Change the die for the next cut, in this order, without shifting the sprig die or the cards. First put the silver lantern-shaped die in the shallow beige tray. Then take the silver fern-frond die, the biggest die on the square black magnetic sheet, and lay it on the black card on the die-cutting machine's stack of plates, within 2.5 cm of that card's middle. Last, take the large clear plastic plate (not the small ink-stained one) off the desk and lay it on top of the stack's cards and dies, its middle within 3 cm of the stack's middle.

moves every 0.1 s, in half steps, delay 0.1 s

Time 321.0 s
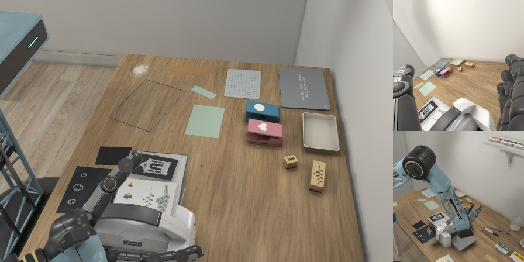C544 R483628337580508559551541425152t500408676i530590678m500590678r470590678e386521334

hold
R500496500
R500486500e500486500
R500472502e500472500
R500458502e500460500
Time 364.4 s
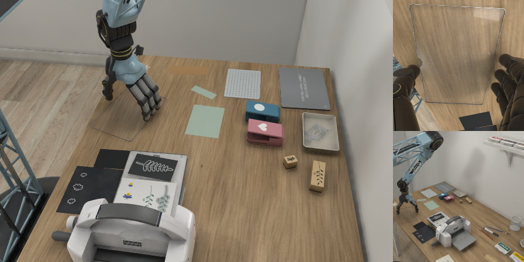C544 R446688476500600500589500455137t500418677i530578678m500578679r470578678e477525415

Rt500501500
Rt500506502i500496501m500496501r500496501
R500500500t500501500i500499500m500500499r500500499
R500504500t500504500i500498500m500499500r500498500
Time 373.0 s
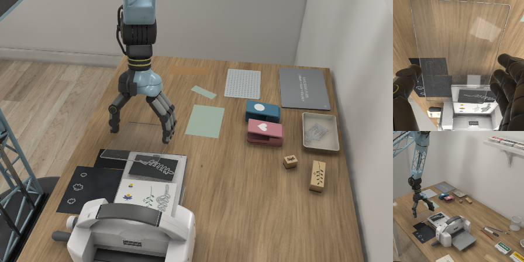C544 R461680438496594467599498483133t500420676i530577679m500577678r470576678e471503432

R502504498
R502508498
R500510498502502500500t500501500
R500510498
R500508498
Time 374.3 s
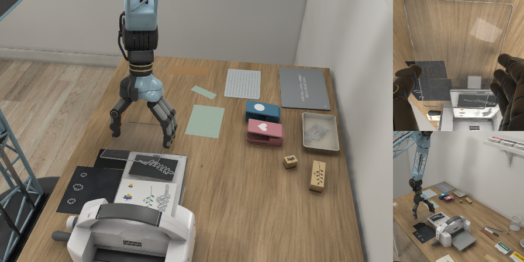C544 R462683437496595468598498482132t500421676i530577679m500577678r470576678e472506431

R500502498
hold
R500500500r500501500
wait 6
Ri500500499
R498502500500500498500
hold
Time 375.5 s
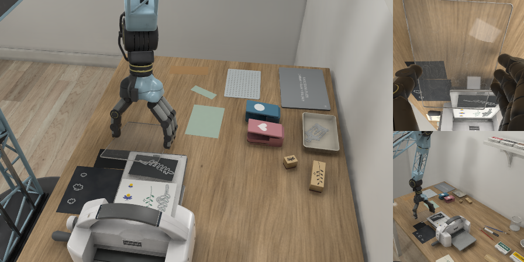C544 R462683437496595468598498483132t500421676i530577678m500577678r470577678e472506431

R498502500498500498500
hold
Ri500498501
R500500498t500504500i500494501m500496500r500497500
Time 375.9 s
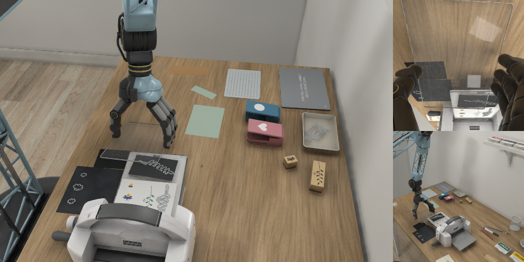C544 R461684437498595468598497483133t500421676i530577678m500577678r470577678e472506432

Rt500507500i500491501m500493500r500493500
Rt500510500i500489500m500490500r500490500
Rt500510500i500488500m500489500r500489500
Rt500497500i500499500m500496500r500496500
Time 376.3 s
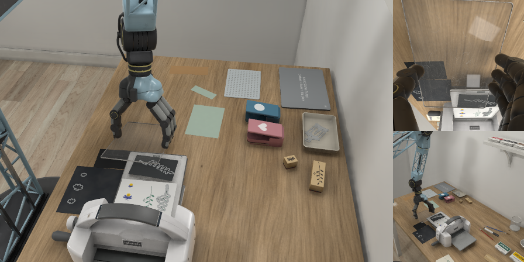C544 R461683437498595468598497482121t500426676i530570678m500571678r470571678e472506432

Rt500509502i500496501m500496501r500496501
Rt500520502i500491501m500492501r500492501
Rt500527502i500488501m500488501r500488501
hold
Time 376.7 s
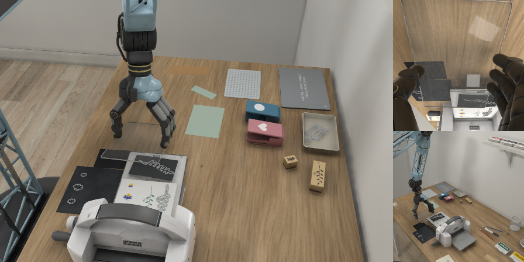C544 R462683437498595468598496483119t500426676i530568678m500568678r470569678e472506432

hold
R500494502
R501488506
R500488514502500500500
R501490522
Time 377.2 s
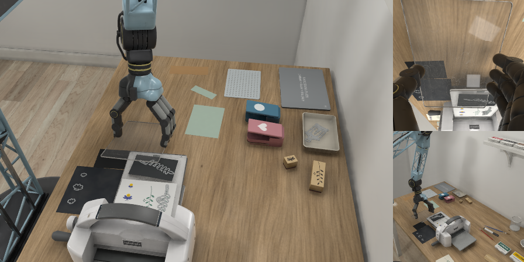C544 R462682437498595468598496482119t500426676i530568678m500568678r470569678e472505432

R505494539502498500500
R507498553504498501500
R503500561506500499500
R504504559508500499500
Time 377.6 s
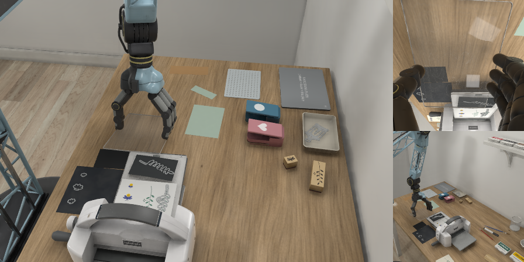C544 R462681445498595470599497483119t500426677i530568678m500568678r470569678e471504435

R503510551514498498500
R502514541518498499500
R502516531523498497500
R502516527523498497500
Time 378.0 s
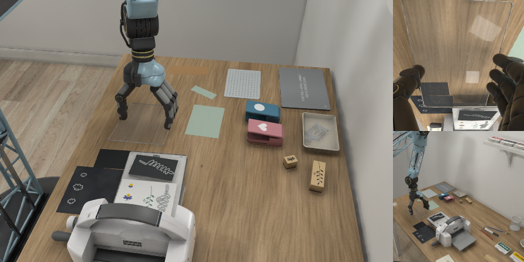C544 R463683456499598478599497484119t500426677i530568678m500568678r470569678e472506437

R500518526523498497500
R500518526523498497500
R501518518518498499500
R500516514514500498500
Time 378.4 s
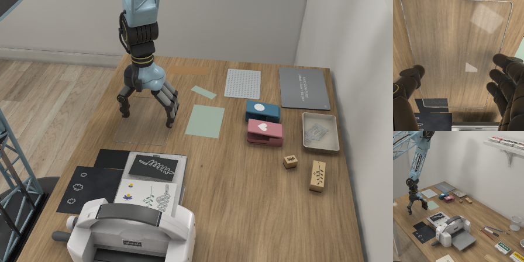C544 R463687462501600493599498485119t500426677i530568678m500568678r470569678e474510428

R501516508508500499500
R500516502
R500510500
hold
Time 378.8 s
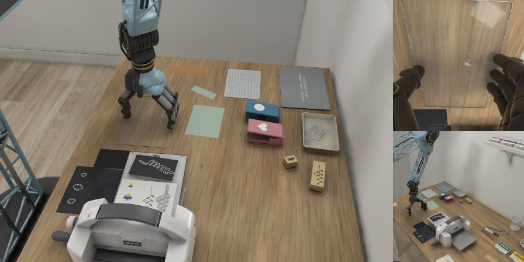C544 R463691464501600500599499486119t500426677i530568678m500568678r470569678e475515422

hold
hold
R500500500
hold
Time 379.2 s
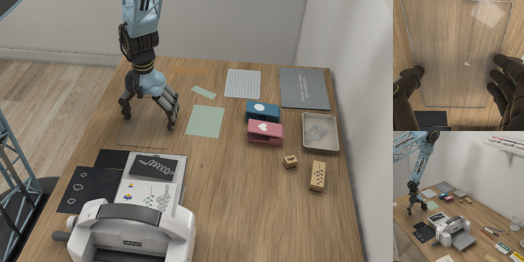C544 R463691464501600500599499486119t500426677i530568678m500568678r470569678e475516422

R500502500
hold
R500502500
R500502500
R500498500
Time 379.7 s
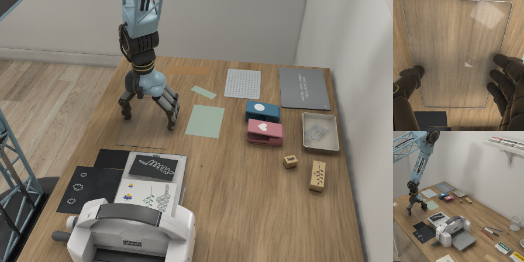C544 R463692464501600499599498485119t500426677i530568678m500568678r470569678e475516422

hold
hold
hold
hold
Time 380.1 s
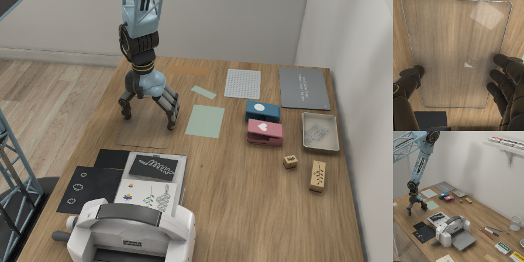C544 R463692465501600500599499486119t500426677i530568678m500568678r470569678e475516422

hold
R500500500t500524502m500488501r500488501
Rt500520502i500491501m500491501r500491501
Rt500507502i500500501m500500501r500500501
Rt500496500i500507500m500507500r500506500
Rt500493499i500508500m500508500r500507500
Rt500492498r500506499
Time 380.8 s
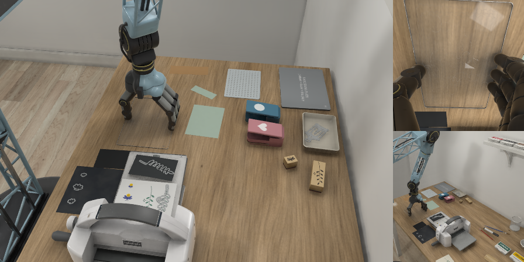C544 R463692465501600500599499486123t500426677i530572679m500572679r470572679e475516422

hold
Rt500499500
hold
R500492498m500500499
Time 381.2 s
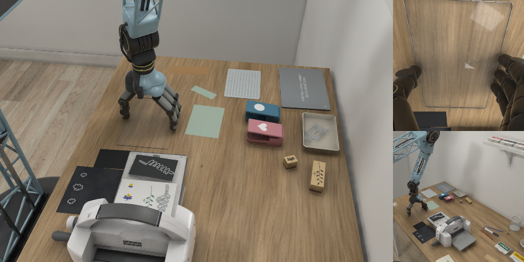C544 R463692465501600500599499486133t500421676i530576678m500577679r470577678e475516422

R500482498
R498468498
R498460498
R499458494
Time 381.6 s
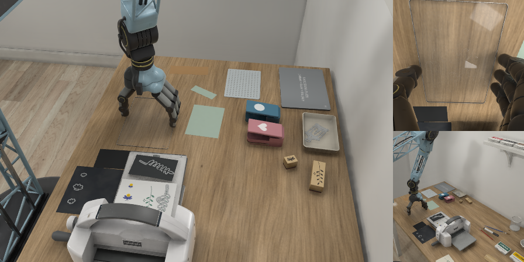C544 R463687464501600500599499486132t500421676i530576678m500577678r470577678e474512423

R499462492500500500500
R501476494
hold
R498500500
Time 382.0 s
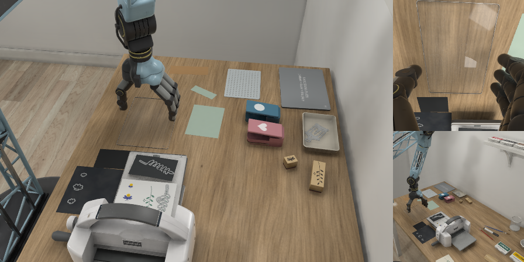C544 R463680463502600500599498486132t500421676i530577678m500577678r470577678e470503424

hold
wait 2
Ri500502499r500501500
Rt500497500i500511498m500503501r500512498
Rt500492500i500524493m500508501r500526493
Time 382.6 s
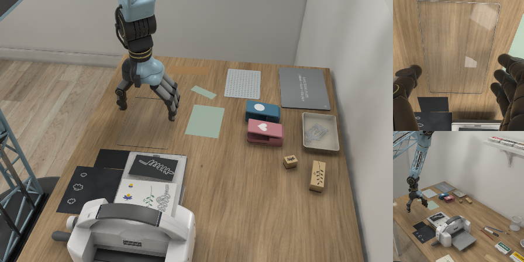C544 R463681463502600500599498486133t500421676i530578678m500577678r470578678e470503424

Rt500491501i500537485m500511501r500538484
Rt500491500i500535482m500509500r500534482
Rt500494500i500523486r500522486
Rt500496499i500510492m500502500
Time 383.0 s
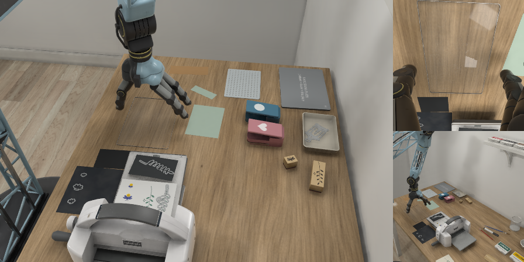C544 R463681463502600500599498486152t500410677i530619662m500589678r470619661e470503424

Ri500503497
Ri500501499
R500498498500498500500t500502500i500503497m500497500
R501492492500494500500t500504502i500503497m500493502
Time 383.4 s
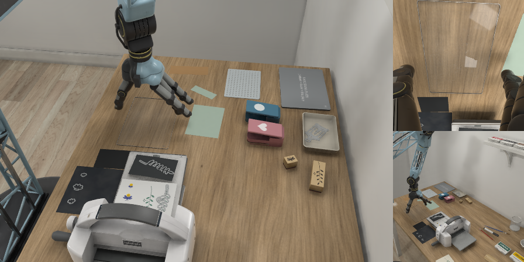C544 R463681463502600500599498486152t500408676i530621660m500591678r470625657e470503424

R502486484500486500500t500501500i500503497m500500499
R503478476500476500500t500503499m500499499e484468502
R504472470500470500500t500506499m500496499e479460505
R503468462500466500500t500508500m500492500e476452515
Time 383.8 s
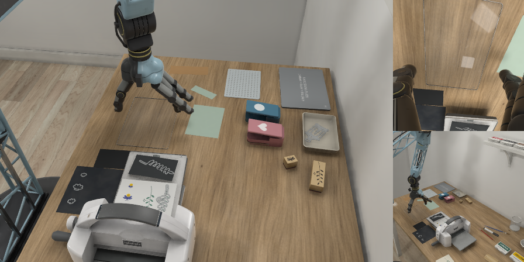C544 R464677459502600500600498499151t500412676i530620661m500587678r470625657e468499424

R503468462500464500500t500510500m500491500e474450525
R503468462500464500500t500510500m500490500
R506472460500464500500t500508499m500490499
R506480456500464500500t500506499m500490499
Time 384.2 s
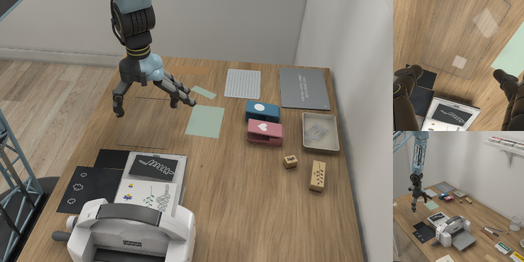C544 R465670451502600501597498525127t500423676i530620661m500574678r470625657e463489427

R505490452500464502500t500505500m500490500
R505498448500464502500t500506500m500490500
R505502450500464500500t500508500m500489500
R505502450498464500500t500509500m500488500
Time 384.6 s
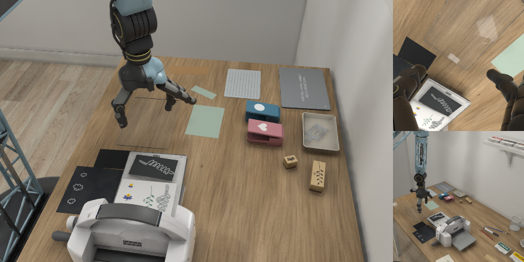C544 R466668441501600501586498550108t500430676i530621661m500561678r470625657e460485429

R505502450500464500500t500509500m500488500
R507502452500464500500t500508500m500489497
R507502449500466500500t500508500m500489492
R507502449500466500500t500509500
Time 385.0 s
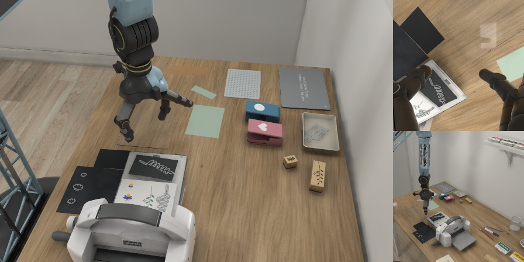C544 R467669431501600501570498572084t500439676i530621661m500546676r470625657e460485423

R505502452500464500500t500509500m500495493
R505502452498464500500t500509499m500496493
R505500450500464500500t500510494m500496493
R507500452500466500500t500511489m500496493
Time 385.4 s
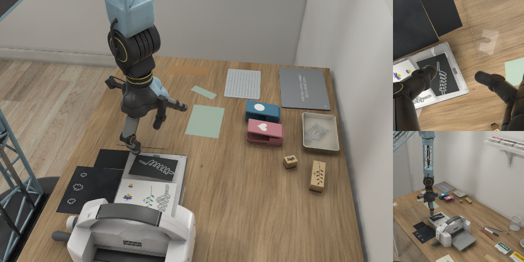C544 R468669420500600501549499587065t500449676i530621661m500537666r470625657e459485418

R507506452500470500500t500511485m500496496
R506520456500476500500t500510487m500496498
R503530464500486500500t500508495m500497499r500499500
R502532472t500504502i500501499m500489495r500496503
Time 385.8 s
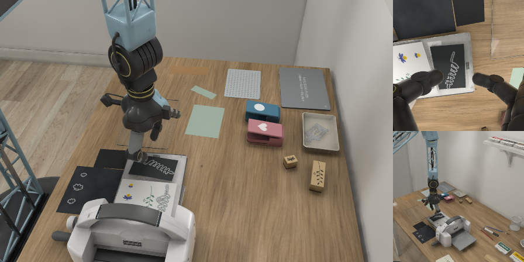C544 R470672411500600501530499596045t500464660i530621661m500533661r470625657e459487411

R503526482t500495503i500504496m500499499r500501499
R501514492t500497498
Rt500500496m500504502
Rt500501499m500500501
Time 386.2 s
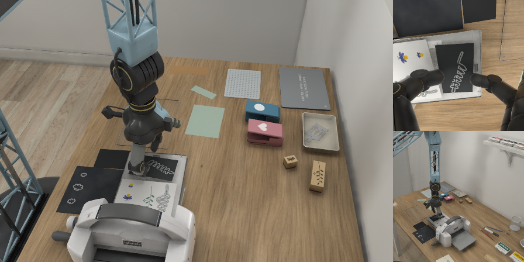C544 R470676408500600501529499596043t500464660i530620661m500530659r470625657e461492406

Rt500504499i500502498m500491497r500495504
Rt500500499i500505495m500501500r500499500
R500500500500498500500t500500499i500505495m500500501r500501500
Rt500501500i500508493m500505502
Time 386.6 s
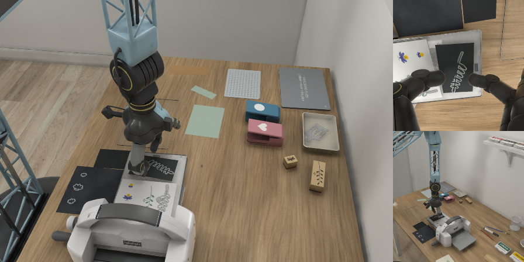C544 R470676408500600501529499596038t500466658i530619662m500527659r470622658e461492406

hold
R498504500i500505496
R498516502
R500528502
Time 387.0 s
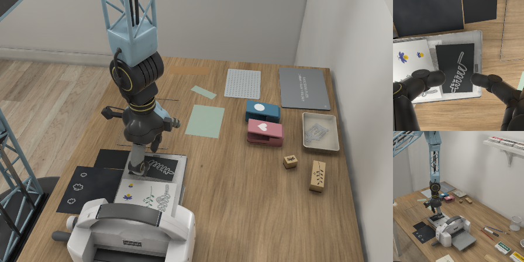C544 R470677408500600501528499596041t500467658i530625657m500531660r470625657e462492406

R500530502498500500500
R500524502
hold
R500504500
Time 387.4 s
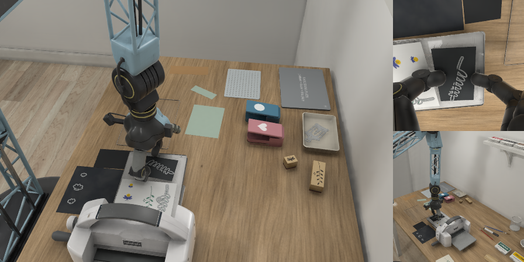C544 R470683408500600500528500596041t500467658i530625657m500531660r470625657e465498405

hold
hold
hold
R500502500
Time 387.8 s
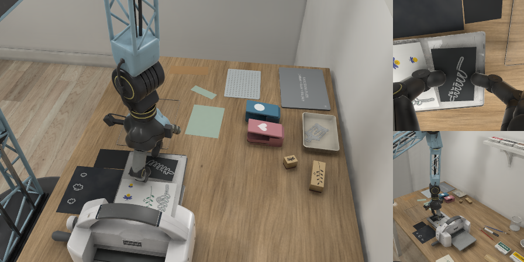C544 R470683408500600500528500596041t500467658i530625657m500531660r470625657e465498405

hold
R500504500
R500504500
R500506500
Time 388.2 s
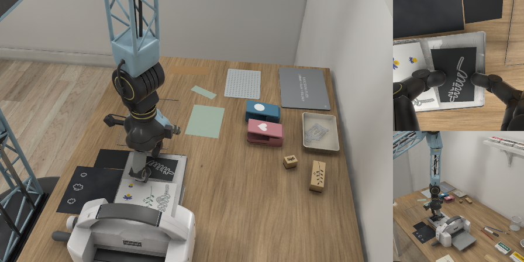C544 R470683408500600500528500596040t500467658i530625657m500531660r470625657e465499405

R500500500
hold
hold
Rt500499500
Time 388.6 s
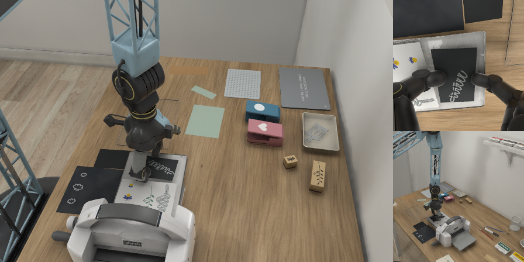C544 R470683408500600500528500596041t500467658i530625657m500531660r470625657e465499405

hold
hold
R500494500
R498488498500502498500t500502500m500498500
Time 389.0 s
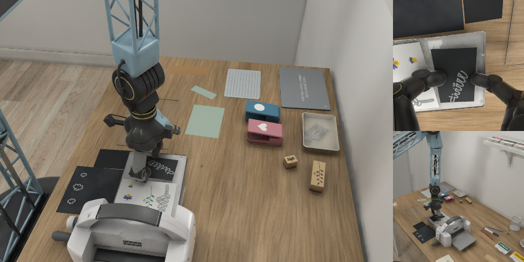C544 R470683408500600500528500596041t500467658i530625657m500531660r470625657e465499405

R497486492502504498500t500506500m500495500
R494490485504508499500
R496496487504506499500t500505498i500497502m500492497r500497503
Rt500499500i500499500m500499500r500501500
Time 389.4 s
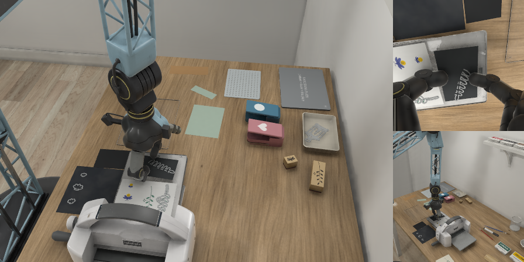C544 R469681406501600502532498595032t500471658i530625657m500526660r470625657e463497401

Rt500498500i500501499m500499500
Rt500503499i500497503m500493498r500497502
Rt500501500i500501499m500500501r500499500
Rt500504500m500498501r500502498
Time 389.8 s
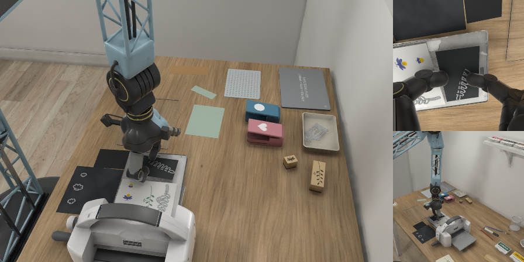C544 R469681406502600503532497595026t500472657i530622659m500521658r470621660e462497398

Rt500502500i500502498m500499500
Rt500507498i500497503m500489496r500502498
Rt500502501i500501500m500500501r500504496
Rt500502500i500500501m500498500r500504497
